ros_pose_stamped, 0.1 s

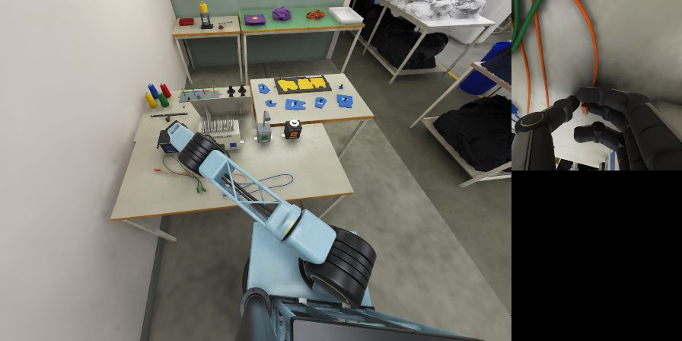R 632 588 17, -1 -39 -92, 93 33 -15, 14, tips 0 -43 176, 30 -18 147, 0 -5 165, -30 -22 139. Base. Camera 9 211 934, 53 5 -85, 9 -100 0
pose: {position: {x: 0.6320, y: 0.5881, z: 0.0170}, orientation: {x: 0.555, y: 0.807, z: -0.168, w: 0.110}}
gripper: {position: 0.0139}
thumb: {thumb_x: 0.0000, thumb_y: -0.0426, thumb_z: 0.1761}
index: {index_x: 0.0303, index_y: -0.0185, index_z: 0.1475}
middle: {middle_x: 0.0000, middle_y: -0.0054, middle_z: 0.1654}
ring: {ring_x: -0.0303, ring_y: -0.0218, ring_z: 0.1388}
base: {forward: 0.0000, left: 0.0000, turn_left: 0.000}

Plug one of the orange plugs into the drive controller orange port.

pose: {position: {x: 0.6249, y: 0.5857, z: 0.0116}, orientation: {x: 0.559, y: 0.804, z: -0.180, w: 0.095}}
thumb: {thumb_x: 0.0000, thumb_y: -0.0426, thumb_z: 0.1762}
index: {index_x: 0.0303, index_y: -0.0179, index_z: 0.1479}
middle: {middle_x: 0.0000, middle_y: -0.0058, middle_z: 0.1654}
ring: {ring_x: -0.0303, ring_y: -0.0218, ring_z: 0.1389}
base: {forward: 0.0001, left: 0.0000, turn_left: 0.000}
